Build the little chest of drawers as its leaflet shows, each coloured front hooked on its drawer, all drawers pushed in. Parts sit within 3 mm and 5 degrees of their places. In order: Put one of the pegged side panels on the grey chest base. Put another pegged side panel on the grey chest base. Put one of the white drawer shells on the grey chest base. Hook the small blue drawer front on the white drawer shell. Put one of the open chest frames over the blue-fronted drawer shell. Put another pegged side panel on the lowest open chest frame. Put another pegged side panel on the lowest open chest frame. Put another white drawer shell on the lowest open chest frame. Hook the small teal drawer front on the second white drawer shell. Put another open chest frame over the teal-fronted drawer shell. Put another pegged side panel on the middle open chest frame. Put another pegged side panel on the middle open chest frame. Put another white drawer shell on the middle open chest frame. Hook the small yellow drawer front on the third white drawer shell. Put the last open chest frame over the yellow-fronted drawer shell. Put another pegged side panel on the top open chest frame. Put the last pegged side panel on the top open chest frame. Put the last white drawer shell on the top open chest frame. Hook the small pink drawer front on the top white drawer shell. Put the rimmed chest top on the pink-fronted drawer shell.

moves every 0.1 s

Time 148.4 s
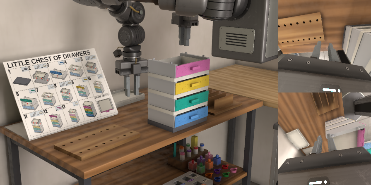C516 R545574681500600500561500421018e591481716 L493609617500600500590500544024e462511574

R492527550500503500500e509521516
R493537545500503500500e504528515
R494543542
R494544540501503501500
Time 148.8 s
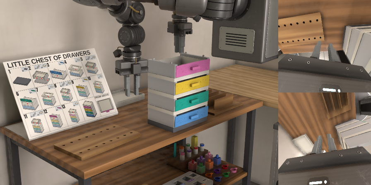C516 R542587700501600499558499418018e593491722 L493609618500600500590500544024e462511574

R494544540501503501500
R494544540501503500500
R494545540500503500500
R493544540
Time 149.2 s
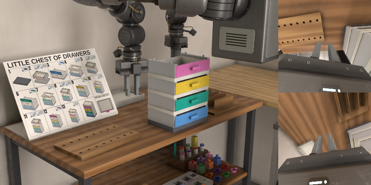C516 R540604716501600499554499416018e592504725 L493609618500600500590500544024e462511574

R493544540501503501500
R494544540501503501500
R494543538e491541497
R494540536501502501500e490544495
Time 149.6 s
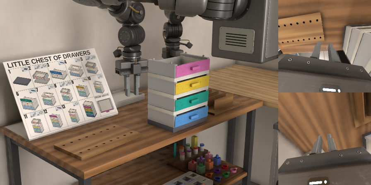C516 R538621732500600499551499414018e589518724 L493609618500600500590500544024e462511574

R494535530501502500500
R495527523500502500500
R496517514
R498507506501501501500
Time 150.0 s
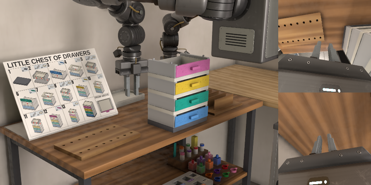C516 R536633742501600499549499413018e585531720 L493609618500600500590500544024e462511574

R499502501
hold
hold
hold
hold
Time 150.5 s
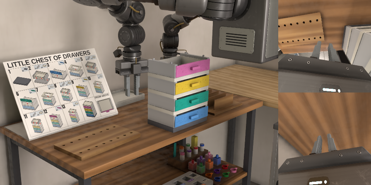C516 R536633742500600500549500413018e585531721 L493609618500600500590500544024e462511574

B500500504
B500500517
R499499499 L500500499 B500500536
B500500552
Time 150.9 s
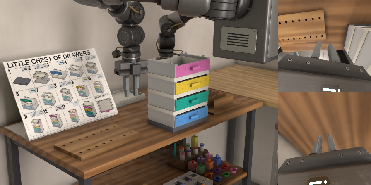C516 R529633739500600500553500415018e579531719 L492609612499600500587501549024e463511567

R497499497 L498501496 B500500561
R498499498 B500500564
B500500562
L501499501 B500500551
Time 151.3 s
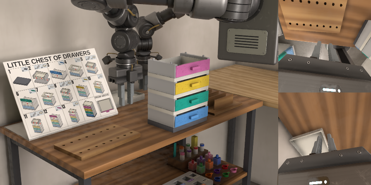C516 R501633720500600500568500427018e554531711 L488609589500600500577500564024e469511540

B500500537
B500500518
R502501502 L500499502
hold
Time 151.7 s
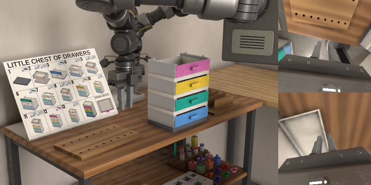C516 R492633712500600501573500432018e545531706 L488609580500600500572500569024e472511530

R502500502
hold
hold
hold
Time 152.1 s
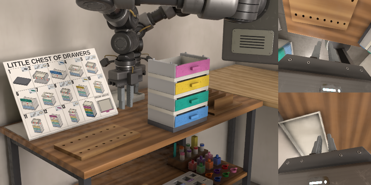C516 R493633713500600500573500431018e546531707 L488609581500600500572500569024e472511531

hold
L501500501
hold
hold
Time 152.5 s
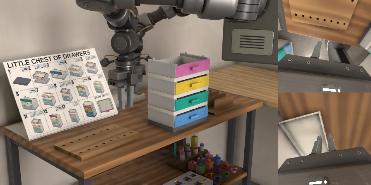C516 R493633713500600500573500431018e546531707 L489609581500600500572500569024e472511531

R501505500
R501512501
R501517501
R500518501e499519493
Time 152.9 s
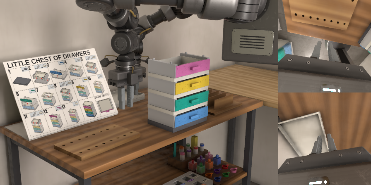C516 R493637713500600500573500431018e546534706 L489609581500600500572500569024e472511531

R500516500
R501512500
R500506500
hold
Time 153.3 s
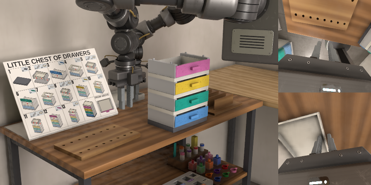C516 R493642713500600500573500431018e546539704 L489609581500600500572500569024e472511531

hold
R500500500
hold
R500500500500500500482
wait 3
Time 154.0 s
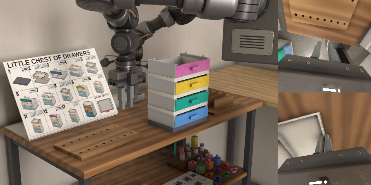C516 R493642713500600500573500431004e545539704 L489609581500600500572500569024e472511531

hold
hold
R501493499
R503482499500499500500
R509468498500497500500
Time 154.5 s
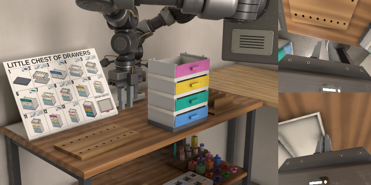C516 R493639713500600500573500432003e546537706 L488609581500600500572500569024e472511531

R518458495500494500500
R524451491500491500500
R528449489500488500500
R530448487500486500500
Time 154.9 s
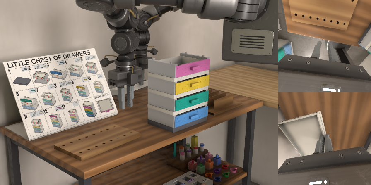C516 R501622710500600501580501440008e554522718 L489609581500600500572500569024e472511531

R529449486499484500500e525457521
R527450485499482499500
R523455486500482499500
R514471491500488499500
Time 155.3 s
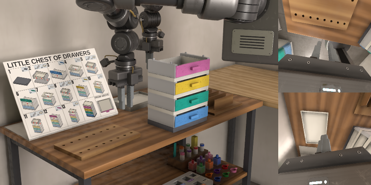C516 R512603705499600501592501460000e563507725 L489609581500600500572500569024e472511531

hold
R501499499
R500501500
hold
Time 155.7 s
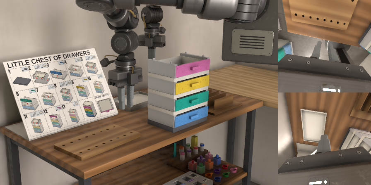C516 R513600704500600500593500464000e564505725 L489609581500600500572500569024e472511531

hold
R498506497500484500519
R496513495500468500500
R494518494500459500500
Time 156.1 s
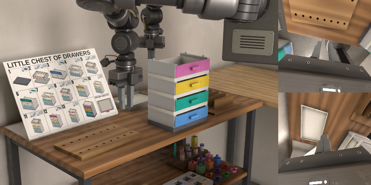C516 R512602703500600500598500483006e563506724 L489609581500600500572500569024e472511531

R494517494500458500500
R494516493500458500500e488501490
R495517493500458500500
R495517493500458500500
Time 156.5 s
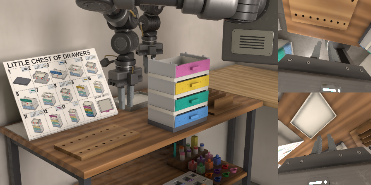C516 R510609701500600500592500538019e558507721 L489609581500600500572500569024e472511531

R495517494500458500500e491513494
R494517494500457500500
R494517494500457500500
R494517494500458501500e492513493
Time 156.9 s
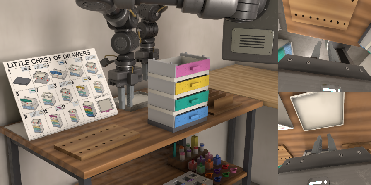C516 R508616698500600500557500582019e554511718 L489609581500600500572500569024e472511531

R495517493500458501500e494513495
R495517493500458500500e494516496
R494516494500458500500e492514492
R494517493500458500500e492514493
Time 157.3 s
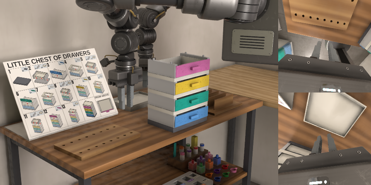C516 R506622696500600500504500600019e552517715 L489609581500600500572500569024e472511531

R495518494500458500500e493514493 Le500501501
R495518493500457500500e492512491 Le500501500
R494516494500459500500e492513491
R495519494500462500500e494515491
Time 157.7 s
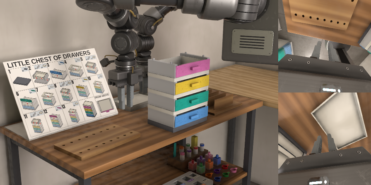C516 R504629693500600500449500586019e549522711 L489609581500600500572500569024e472511531

R496519495500469501500e496516494
R497513497500480501500e497511496
R499506499
hold
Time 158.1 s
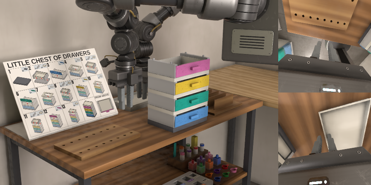C516 R502634692500600500426500567019e547526710 L489609581500600500572500569024e472511531

hold
hold
R500505500
R500510501
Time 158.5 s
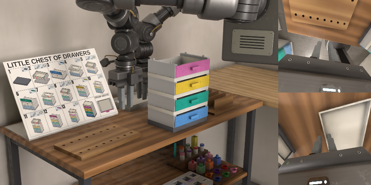C516 R502636692500600500426500567019e547527710 L489609581500600500572500569024e472511531

R501515501
R500515500
R500514500
R500510500
